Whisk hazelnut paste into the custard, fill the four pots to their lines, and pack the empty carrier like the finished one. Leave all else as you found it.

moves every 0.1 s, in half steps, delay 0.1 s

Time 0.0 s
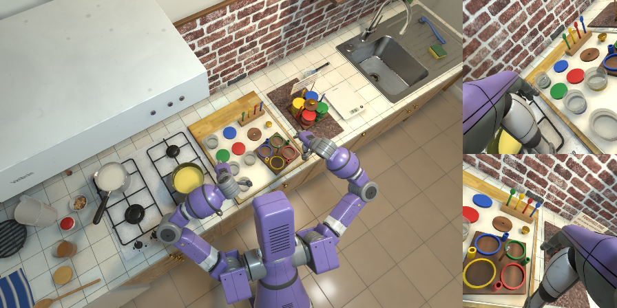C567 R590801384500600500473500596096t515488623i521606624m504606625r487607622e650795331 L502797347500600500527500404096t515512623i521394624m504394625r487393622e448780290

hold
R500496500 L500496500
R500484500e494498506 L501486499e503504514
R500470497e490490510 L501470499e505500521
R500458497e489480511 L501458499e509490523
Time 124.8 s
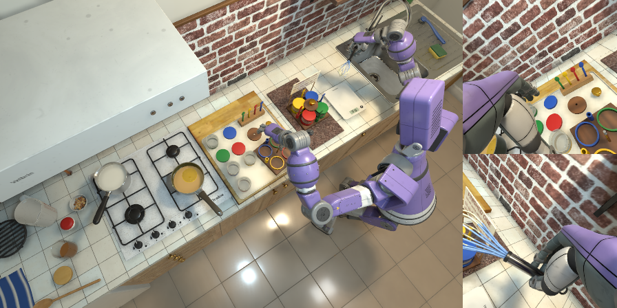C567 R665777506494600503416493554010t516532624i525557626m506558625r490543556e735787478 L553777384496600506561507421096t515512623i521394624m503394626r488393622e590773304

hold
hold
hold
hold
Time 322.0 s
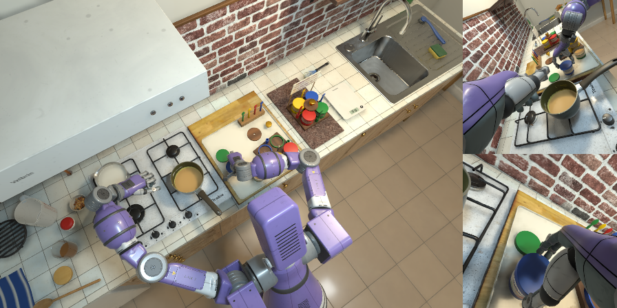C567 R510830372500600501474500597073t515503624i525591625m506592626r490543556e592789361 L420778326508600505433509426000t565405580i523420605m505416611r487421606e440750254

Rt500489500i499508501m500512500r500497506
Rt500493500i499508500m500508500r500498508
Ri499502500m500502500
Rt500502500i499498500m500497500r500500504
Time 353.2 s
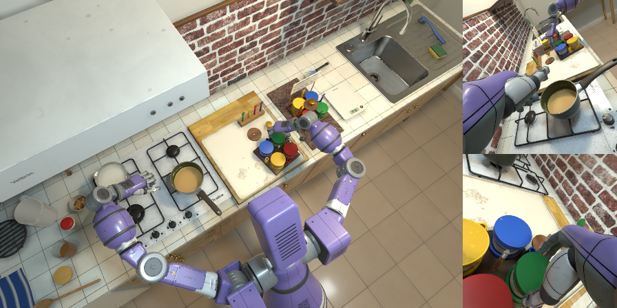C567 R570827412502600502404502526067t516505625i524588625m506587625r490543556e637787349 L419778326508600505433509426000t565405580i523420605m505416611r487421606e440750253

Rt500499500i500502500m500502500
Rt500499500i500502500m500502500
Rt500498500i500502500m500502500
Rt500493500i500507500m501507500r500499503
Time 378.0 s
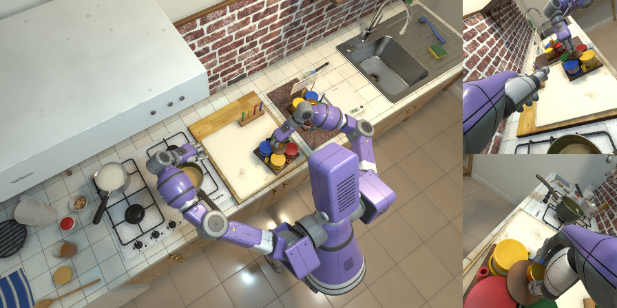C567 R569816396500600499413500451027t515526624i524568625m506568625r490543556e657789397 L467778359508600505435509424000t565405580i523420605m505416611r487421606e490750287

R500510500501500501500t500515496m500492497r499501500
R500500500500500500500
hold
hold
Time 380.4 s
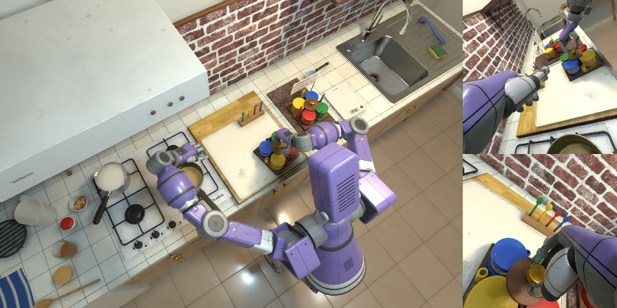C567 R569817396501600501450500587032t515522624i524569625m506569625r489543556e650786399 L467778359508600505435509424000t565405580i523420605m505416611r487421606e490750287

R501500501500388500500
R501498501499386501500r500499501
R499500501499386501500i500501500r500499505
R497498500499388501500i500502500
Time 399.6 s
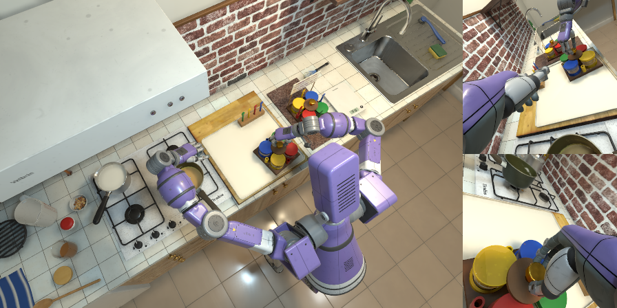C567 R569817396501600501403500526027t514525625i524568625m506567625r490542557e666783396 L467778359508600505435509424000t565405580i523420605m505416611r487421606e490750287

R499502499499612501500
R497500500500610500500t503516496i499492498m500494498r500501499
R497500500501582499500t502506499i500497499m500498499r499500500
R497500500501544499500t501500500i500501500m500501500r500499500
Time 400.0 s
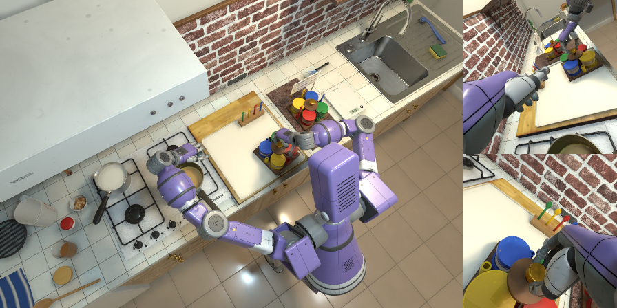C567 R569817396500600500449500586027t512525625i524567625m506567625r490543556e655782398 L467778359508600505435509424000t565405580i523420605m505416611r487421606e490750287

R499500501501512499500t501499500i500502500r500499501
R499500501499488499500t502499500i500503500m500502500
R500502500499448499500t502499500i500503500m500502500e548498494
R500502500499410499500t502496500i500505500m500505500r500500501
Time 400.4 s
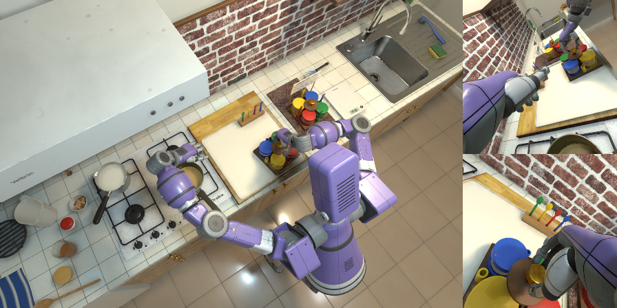C567 R569817396500600500451500587032t512522625i524570625m506568625r490542557e651782399 L467778359508600505435509424000t565405580i523420605m505416611r487421606e490750287

R501500501500392500500t502496499r500499505
R501500501500390500500t501498499m500504500r500499505
R500500503499390501500t501500500r500499506
R499500501499394501500i499500500r500499505
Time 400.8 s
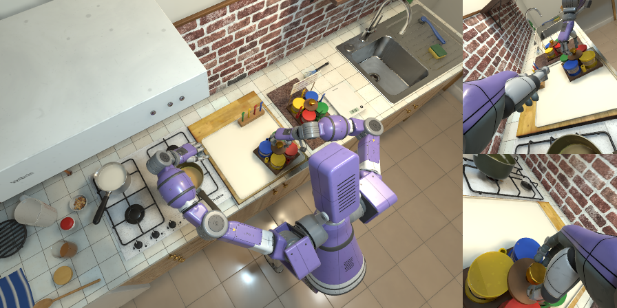C567 R569817396501600501404501529040t515519624i524574625m506573625r490541561e664783396 L467778359508600505435509424000t565405580i523420605m505416611r487421606e490750287

R499500501499394501500
R499500501499388501500t500501500e452510512
R499500501499384501500r500500501
R500500500501384501500t500501500
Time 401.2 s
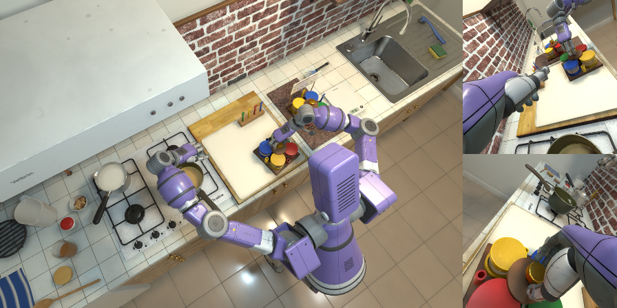C567 R569817397500600500411500453040t515519624i523574625m506574625r490540565e661785397 L467779359508600505435509424000t565405580i523420605m505416611r487421606e490750287

R499498499501406501500t500506500i500494500m500494500
R499500499500446500500t500511500i500489500m500489500
Rt500505499i500498500m500498500
R503500500501506499500t501510498i500497499m500498499r500501498
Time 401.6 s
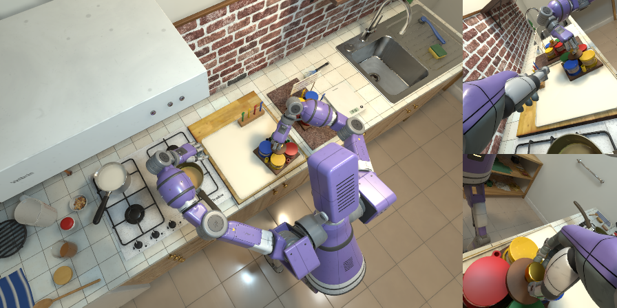C567 R568817396499600500449499414029t515524625i524569626m506567625r490540566e646787399 L467778359508600505435509424000t565405580i523420605m505416611r487421606e490750287

R503502500501540499500t501516495i499494497m500497497r500500497e538494498
R500502500501580499500t502516496i499492498m500494498
R501500499500606500500t503516496i499491498m500493498r500500497
R501500499499614501500t503513497i499492499m500495499r500500497
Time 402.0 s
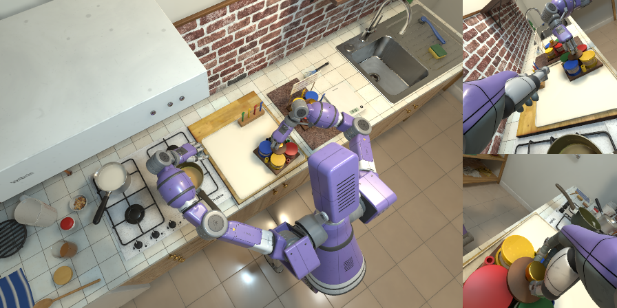C567 R569818397500600501421501439028t514526624i524570625m506568624r490540563e653786398 L467778359508600505435509424000t565405580i523420605m505416611r487421606e490750287

R499500499499612501500t503515496i499491498m500494498
R499500499500608500500t504516496r500500497e535476492
R499500499500606500500
R499500499500610500500m500495499r500501497e483494506
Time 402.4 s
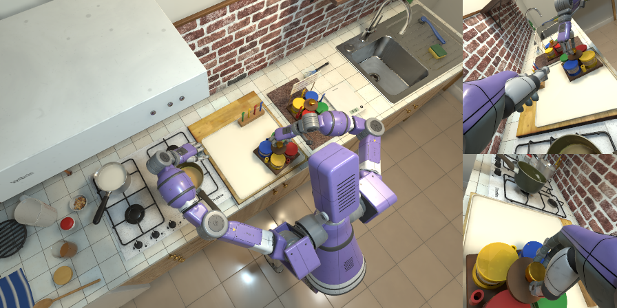C567 R569818397501600501401501514027t513525624i524569625m506567624r490540560e666783396 L467778359508600505435509424000t565405580i523420605m505416611r487421606e490750287

R499500499501612501500
R497500497501616501500
R496500499501600499500t503510498i499495499m500497499
R496500501501566499500t501502500i500499500m500499500r500500501
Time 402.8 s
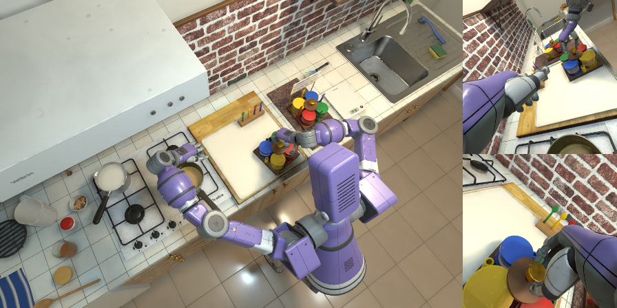C567 R569817396500600500441500581027t513525624i524568625m506567625r490541557e658782398 L467778359508600505435509424000t565405580i523420605m505416611r487421606e490750287

R496500501501530499500t501499500i500501500m500501500
R497500500501502499500t502499500i500502500m500502500
R499500501501472499500t502499500i500503500m500503500
R500502500499432499500t501499500i500504500m500503500e559498491
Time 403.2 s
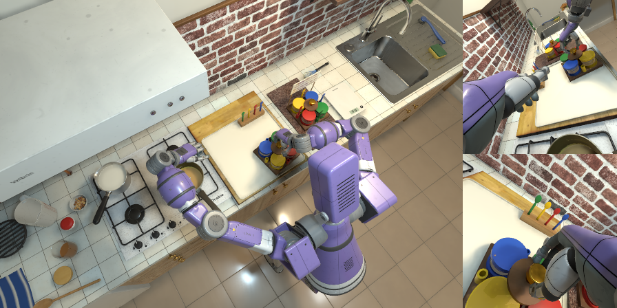C567 R569817396500600501455499589032t512522624i524569625m506569625r490541558e650782399 L467778359508600505435509424000t565405580i523420605m505416611r487421606e490750287

R501502501499402499500t501498500i500502500m500503500
R503500503500388500500i500501500
R501500501500388500500
R499498501499394501500i500501500m500501500r500499503
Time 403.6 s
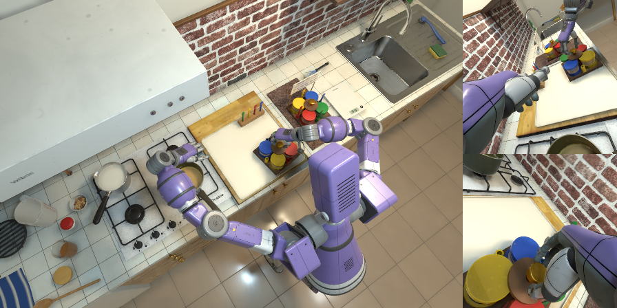C567 R569818396501600501409501541037t514520624i524572625m506572625r490541558e663783397 L467778359508600505435509424000t565405580i523420605m505416611r487421606e490750287

R497498503499392501500t501500500m500501500r500499505
R500500503499390501500m500501500r500499506
R500500500499386501500
R500500500499386501500m500501500r500500503e425506514
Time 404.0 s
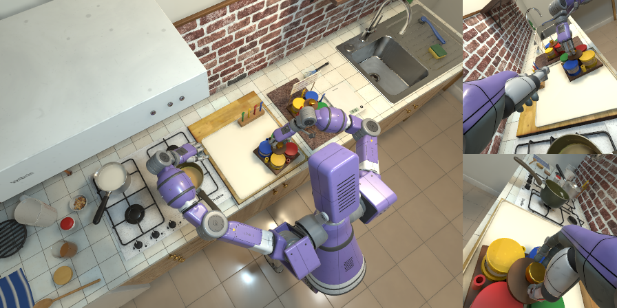C567 R569818397500600501406501465038t514520624i524573625m506573625r490540564e662785397 L467778359508600505435509424000t565405580i523420605m505416611r487421606e490750287

R497500500500390503500t501503500i500498500m500498500
R497500500501420501500t501505500i500493500m500492500
R499500499501460499500i500490500m500490500
R501500499501492499500t500504500i500496500m500496500
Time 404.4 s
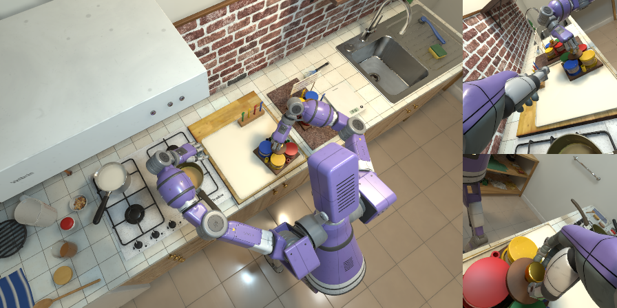C567 R568817396499600500448499415031t515523624i524570625m506569625r490540566e647787399 L467779359508600505435509424000t565405580i523420605m505416611r487421606e490750287

R503500500501518499500t500501500i499499500m500501500
R503502503501558499500t500508498i499498499m500499499r500500499
R503502503501592499500t502514497i499494498m500495498r500500497e581492492
R503500500500612500500t503517496i499491498m500491497
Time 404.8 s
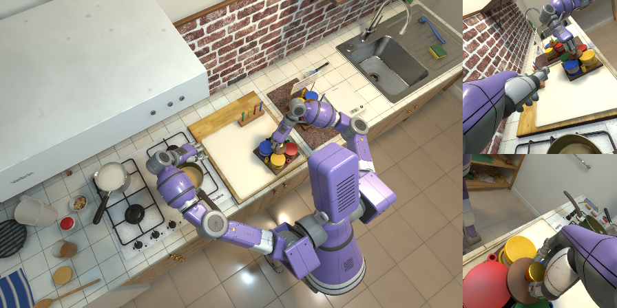C567 R568818397500600501428501430029t514524624i524569626m506568625r490540565e650787399 L467779359508600505435509424000t565405580i523420605m505416611r487421606e490750287

R501500499499616501500i498490498r500500497
R501500499499612501500i498490498r500500497
R500500497501608501500t504516496
R500500497501608501500r500500497
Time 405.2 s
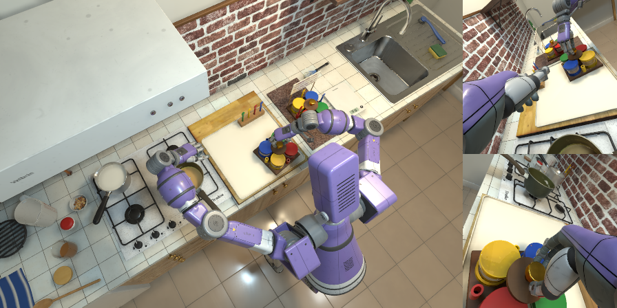C567 R569818397501600501400501503027t514525624i524569625m506567625r490540561e665784396 L467778359508600505435509424000t565405580i523420605m505416611r487421606e490750287

R500500497501610501500r500501497
R497500497500612500500
R497500497500614500500
R496500499501586501500r500501498
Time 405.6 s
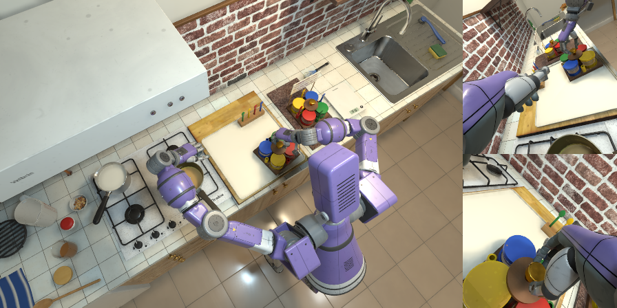C567 R569818397501600500432501573027t513525624i524568625m506566625r490541558e660782397 L467778359508600505435509424000t565405580i523420605m505416611r487421606e490750287

R496500499501550501500
R497500500501522501500
Rt506518496r500501499
hold
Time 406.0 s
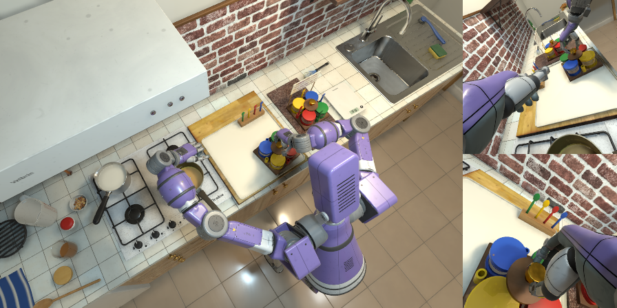C567 R569818396500600500460500592027t513524624i524568625m506566625r490542556e650782399 L467778359508600505435509424000t565405580i523420605m505416611r487421606e490750287

hold
R496500501t504512498i499495499m500496499
Rt501503500i500499500m500499500
R497500503500492500500t500499500i500501500m500501500
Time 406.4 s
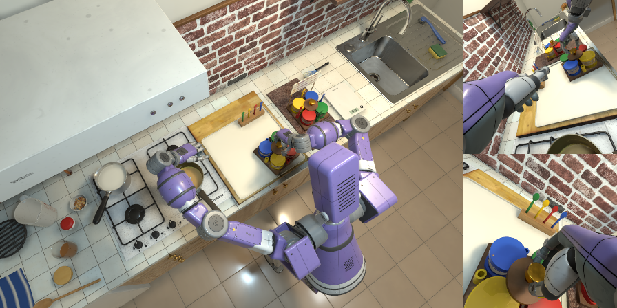C567 R569818397500600500460500592028t513524624i524568625m506566625r490543556e650782399 L467778359508600505435509424000t565405580i523420605m505416611r487421606e490750287

R497500503500478500500t500499500i500502500m500502500
R497502500500442500500t500499500i500503500m500503500e554498494
R500502500500408500500t500499500i500503500m500503500
R501500501500392500500t501497499i500504500m500505500r500499503
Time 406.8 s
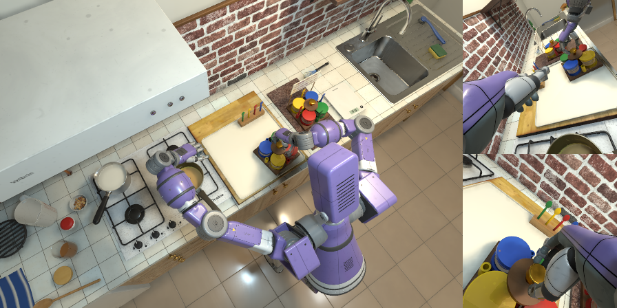C567 R569818397501600500435501576033t513521625i524570626m506568625r490543556e654782398 L466779359508600505435509424000t565405580i523420605m505416611r487421606e490750287

R501498501500390503500m500505500r500498506
R499498501500390503500t501499500r500498508
R499498501500392503500t501501500
R497498503499394501500r500499504
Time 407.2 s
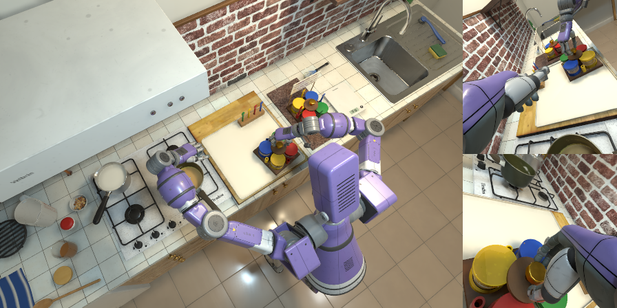C567 R569818397501600501400501508040t514519624i524573626m506573625r490541562e666783396 L467778359508600505435509424000t565405580i523420605m505416611r487421606e490750287

R499500501500388500500t501501500
R499500501500384500500r500500502e428508514
R499500499499386501500i500498500
R499500499499412501500t500506500i500495500m500494500
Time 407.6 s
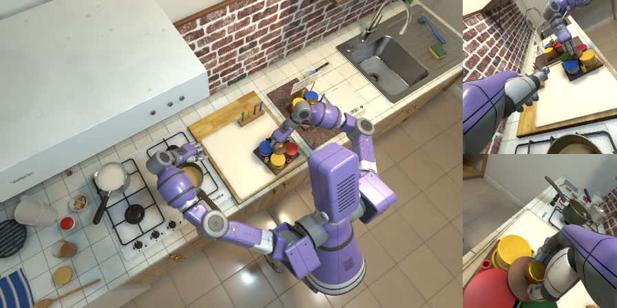C567 R569818397500600500425500434039t515520624i524573626m506574625r490540565e656786398 L467778359508600505435509424000t565405580i523420605m505416611r487421606e490750287

R499500499500448500500t500510500i500495500m500490500
R501500499501478499500i500497500m500493500
R503500500t500501499m500502499
Rt501506498i499495499m500501499r500500497
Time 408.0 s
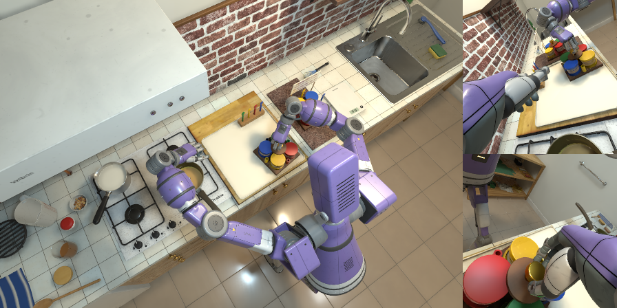C567 R568817397499600500451499413029t515525625i524571626m506568626r490540566e645787399 L467778359508600505435509424000t565405580i523420605m505416611r487421606e490750287

Rt501510497i499493498m500498498
Rm500496499r500500497
R500500500500504500500t501511498i499491498m500493498r500500497
R500500500500514500500r500500497
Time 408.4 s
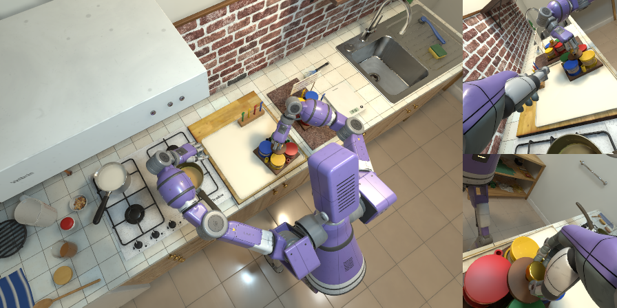C567 R569818397499600500450500413028t515526624i524570625m506569624r490540563e645787399 L467778359508600505435509424000t565405580i523420605m505416611r487421606e490750287

R501500501500546500500t502512497i499491498e544496498
R501502501501584499500i499491498r500500497
R501502501501608499500t502513497i499491498
R501502501501616501500t502515497i498490498r500501497
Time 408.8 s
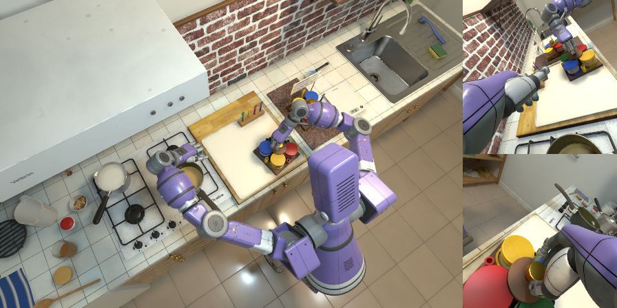C567 R569818397501600501420501440028t514526624i524569625m506568624r490540559e653786398 L467778359508600505435509424000t565405580i523420605m505416611r487421606e490750287

R501500501500614503500
R500500500500608503500t502515496i498490498r500501498e537478491
R499502501500606500500r500501499
R499502501500608500500
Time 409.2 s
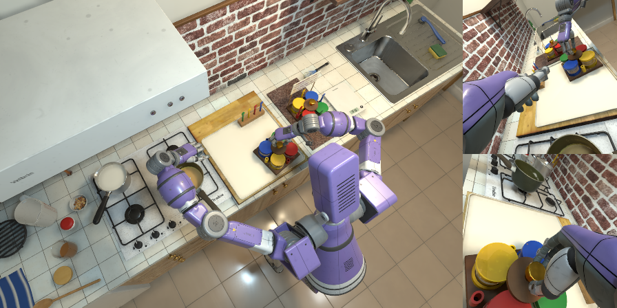C567 R569818397501600501401500516027t514526624i524569626m506567624r490542557e666783396 L467778359508600505435509424000t565405580i523420605m505416611r487421606e490750287

R499502501500612500500
R497502503500614500500t503516496r500501499
R497502503501600501500t502509498i499495499m500498499r500501500
R497500503501566501500t501501500i500501500m500501500r500499500
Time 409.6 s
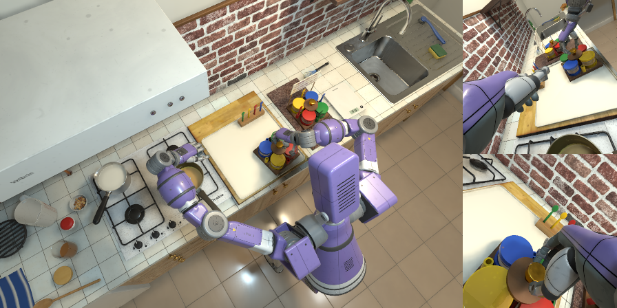C567 R569818397501600500441500581027t513525624i524568625m506566624r490543556e658781398 L467778359508600505435509424000t565405580i523420605m505416611r487421606e490750287

Rt501500500i500502500r500499501
R499502501500500497500t501500500i500503500m500502500
R499502501500468497500t502500500i500503500m500503500
R499502501499426499500t502499500i500504500m500504500
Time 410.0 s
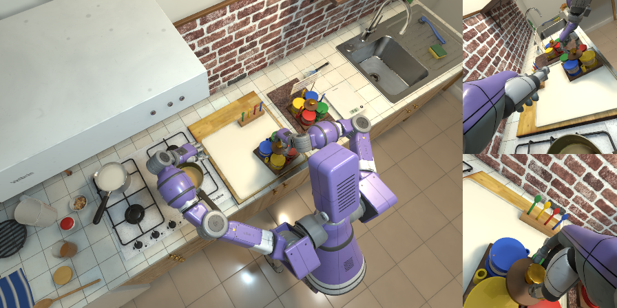C567 R569818397501600501455500589032t513522624i524570625m506568624r490542557e651781399 L467778359508600505435509424000t565405580i523420605m505416611r487421606e490750287

R501502501499398499500t501499499i500504500
R501502501500390500500
R500500500499390501500t500499500i500501500e545504488
R499498501499390501500m500501501r500499504
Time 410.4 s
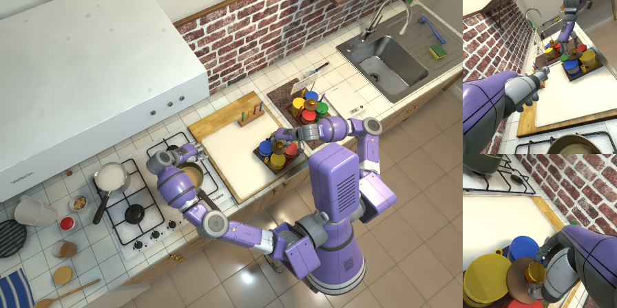C567 R569818397501600501408501539037t514520624i524574625m506571624r490542557e663783397 L467778359508600505435509424000t565405580i523420605m505416611r487421606e490750287

R499498501499392501500m500502501r500499505
R499500501499388501500r500498506
R499500501499388501500t501500500r500499505
R499500501499386501500r500500504
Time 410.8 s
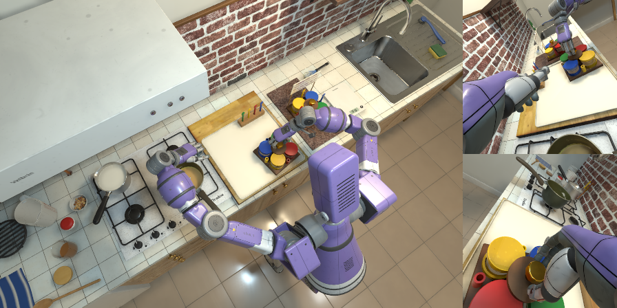C567 R569818397501600501407501462039t514519624i524574625m506573625r490540562e662785397 L467778359508600505435509424000t565405580i523420605m505416611r487421606e490750287

R499500499499392501500t501504500i500496500m500497500r500500503e414502511
R499500499499424501500t500509500i500491500m500492500
R500498500500464500500t500503500i500499500m500499500
R501500501501496499500t500506499i499497499m500498499r500501499
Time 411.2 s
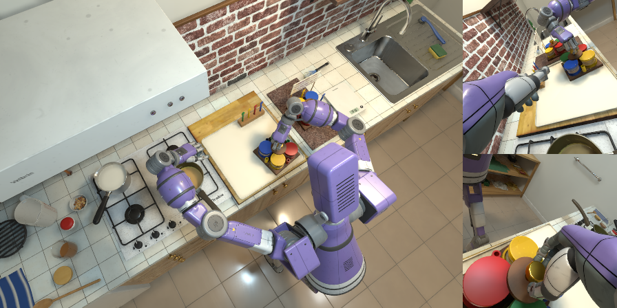C567 R568818397499600499448499415030t515524624i524571626m506569625r490540566e647786399 L466779359508600505435509424000t565405580i523420605m505416611r487421606e490750287

R501500501501520499500t501511497i499494498m500497498r500500497
R501502501501560499500t501515496i499492498m500494498
R501500501501596499500r500500497
R501500501501614501500t502514496i499490498m500493498r500500497e589486486
